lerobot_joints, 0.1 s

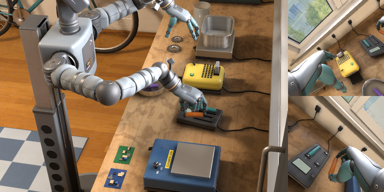R joints 101 34 -106 102 -128 66 -99, 544 -86 961, 12 -1 -99, 99 -2 12, 39, tips 15 10 125, 15 83 126, 6 45 63, -10 42 56, -22 42 51. L joints 89 58 -53 115 -106 101 -131, 443 215 1105, 0 0 -100, -100 0 0, 96, tips 15 12 123, 21 -106 124, 4 -106 125, -13 -107 122, -28 -104 102. Torso joints 711. Camera 728 -1485 2102, -21 77 -60, 97 23 -5
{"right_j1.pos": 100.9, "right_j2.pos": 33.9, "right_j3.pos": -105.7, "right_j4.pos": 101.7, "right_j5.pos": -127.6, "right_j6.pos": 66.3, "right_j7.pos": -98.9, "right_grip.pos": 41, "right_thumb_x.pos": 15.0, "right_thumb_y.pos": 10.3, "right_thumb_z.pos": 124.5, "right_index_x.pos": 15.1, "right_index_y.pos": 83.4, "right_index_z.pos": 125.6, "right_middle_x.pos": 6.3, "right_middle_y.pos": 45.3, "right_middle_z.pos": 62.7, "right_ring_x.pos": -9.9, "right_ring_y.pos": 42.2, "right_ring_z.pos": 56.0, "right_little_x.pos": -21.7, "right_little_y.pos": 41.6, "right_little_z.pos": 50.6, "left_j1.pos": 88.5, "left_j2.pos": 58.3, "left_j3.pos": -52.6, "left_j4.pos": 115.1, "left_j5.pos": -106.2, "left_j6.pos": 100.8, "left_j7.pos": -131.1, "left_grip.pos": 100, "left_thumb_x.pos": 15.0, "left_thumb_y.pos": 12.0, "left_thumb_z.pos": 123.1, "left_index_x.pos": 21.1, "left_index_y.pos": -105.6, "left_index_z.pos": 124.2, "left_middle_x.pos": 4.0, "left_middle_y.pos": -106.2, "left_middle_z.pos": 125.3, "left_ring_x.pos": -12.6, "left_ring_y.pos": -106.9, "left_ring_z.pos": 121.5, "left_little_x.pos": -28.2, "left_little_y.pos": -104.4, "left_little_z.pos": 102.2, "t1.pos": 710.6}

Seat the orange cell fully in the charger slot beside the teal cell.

{"right_j1.pos": 98.6, "right_j2.pos": 24.2, "right_j3.pos": -105.3, "right_j4.pos": 94.3, "right_j5.pos": -131.4, "right_j6.pos": 71.5, "right_j7.pos": -90.1, "right_grip.pos": 25, "right_thumb_x.pos": 16.6, "right_thumb_y.pos": 33.8, "right_thumb_z.pos": 121.1, "right_index_x.pos": 17.0, "right_index_y.pos": 59.9, "right_index_z.pos": 122.5, "right_middle_x.pos": 6.3, "right_middle_y.pos": 45.0, "right_middle_z.pos": 62.8, "right_ring_x.pos": -10.4, "right_ring_y.pos": 41.8, "right_ring_z.pos": 56.5, "right_little_x.pos": -21.3, "right_little_y.pos": 41.7, "right_little_z.pos": 50.4, "left_j1.pos": 88.5, "left_j2.pos": 58.4, "left_j3.pos": -52.6, "left_j4.pos": 115.2, "left_j5.pos": -106.2, "left_j6.pos": 100.8, "left_j7.pos": -131.1, "left_grip.pos": 100, "left_thumb_x.pos": 15.0, "left_thumb_y.pos": 12.0, "left_thumb_z.pos": 123.1, "left_index_x.pos": 21.1, "left_index_y.pos": -105.6, "left_index_z.pos": 124.2, "left_middle_x.pos": 4.0, "left_middle_y.pos": -106.2, "left_middle_z.pos": 125.3, "left_ring_x.pos": -12.6, "left_ring_y.pos": -106.9, "left_ring_z.pos": 121.5, "left_little_x.pos": -28.2, "left_little_y.pos": -104.4, "left_little_z.pos": 102.2, "t1.pos": 710.6}
